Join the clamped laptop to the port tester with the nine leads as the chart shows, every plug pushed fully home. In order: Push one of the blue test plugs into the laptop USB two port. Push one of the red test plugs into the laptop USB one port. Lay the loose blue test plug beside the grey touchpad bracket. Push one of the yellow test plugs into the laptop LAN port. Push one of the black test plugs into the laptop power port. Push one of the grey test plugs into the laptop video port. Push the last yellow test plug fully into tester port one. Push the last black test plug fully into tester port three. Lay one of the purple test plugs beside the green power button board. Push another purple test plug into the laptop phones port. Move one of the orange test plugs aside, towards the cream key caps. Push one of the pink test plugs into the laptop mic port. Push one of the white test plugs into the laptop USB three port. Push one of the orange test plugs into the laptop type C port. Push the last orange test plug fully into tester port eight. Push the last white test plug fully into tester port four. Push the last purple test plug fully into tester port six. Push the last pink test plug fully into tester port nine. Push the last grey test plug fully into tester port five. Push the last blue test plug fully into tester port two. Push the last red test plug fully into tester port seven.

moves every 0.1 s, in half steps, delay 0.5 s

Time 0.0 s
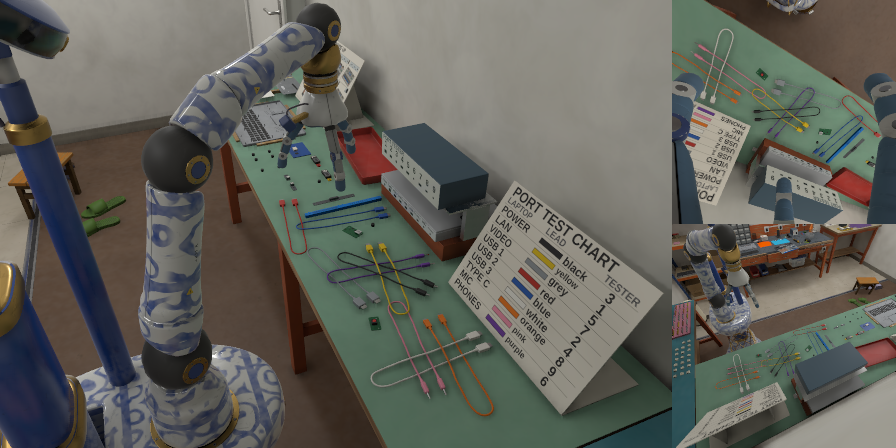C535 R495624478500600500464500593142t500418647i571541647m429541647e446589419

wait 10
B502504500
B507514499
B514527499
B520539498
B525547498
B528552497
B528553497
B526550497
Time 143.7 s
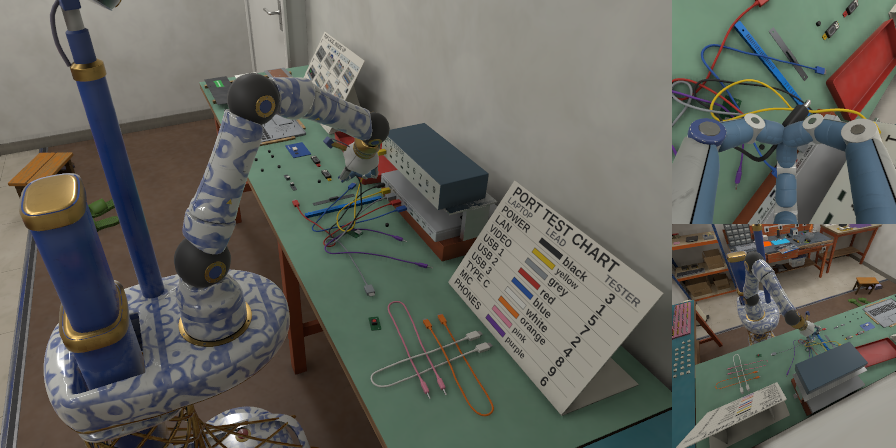C535 R510684572486580559579473555000t500492633i506504631m493507634e461596492

R508494519500560500500
R507494521501560498500m525483472
R508496522500560497500e430516567
R508496522500560497500e418528583
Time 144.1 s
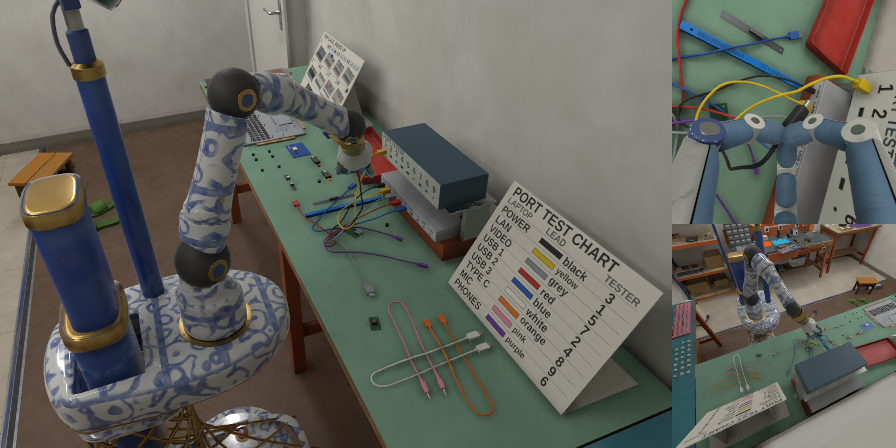C535 R512683575508579560594473522000t500492633i506504631m493507634e452593490

R508492522500558497500e413540589
R510492520500554497500i479488478e419550587
R508492516498546496500e438550573
R505496514498534496500e457542555
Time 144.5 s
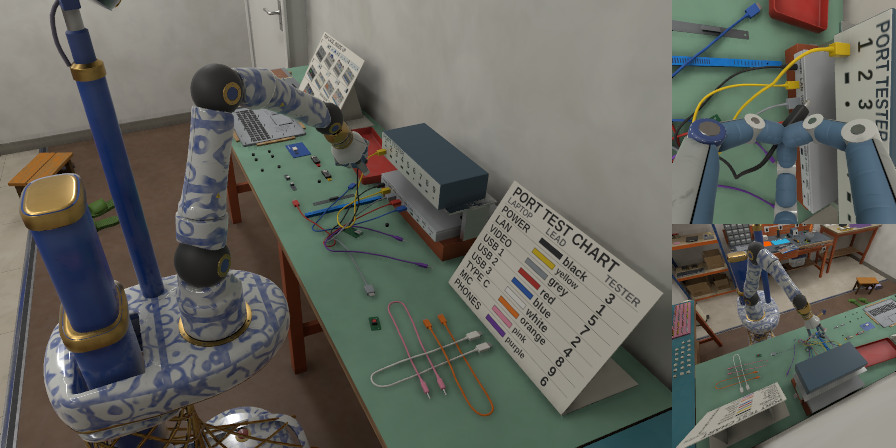C535 R515682579535579550593474475000t500493633i506504631m493507634e444593495

R503498505500518497500
R502500501t500519484i481489481m523484475
Rt500515488i485491487m519486481
R500500500498500499500
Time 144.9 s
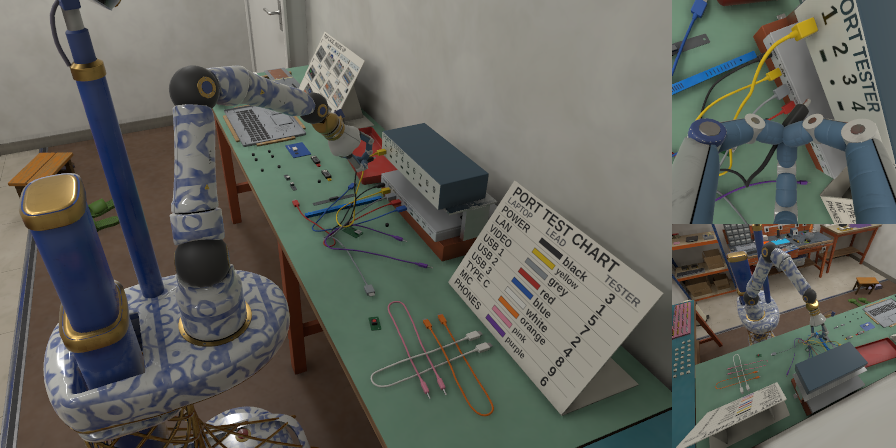C535 R518680582552579533576475440000t500493633i506503631m494507634e429600512

Ri485491486
hold
R502500501
R509508505503506502500
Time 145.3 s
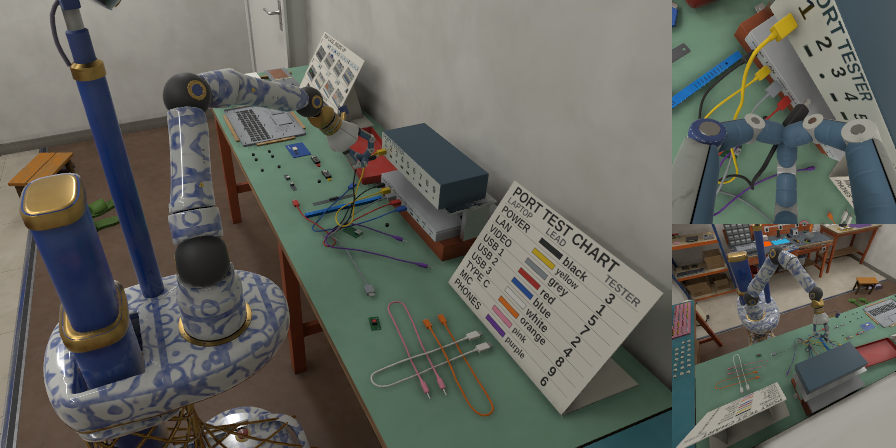C535 R519680583558578524565474429000t500493633i506504631m494507634e423605519

R521516509507510508500
R536524513508512509500
R542526515508514509500t500516487i484490485m520485479
R539520515508510506500t500518485i482489482m522484476
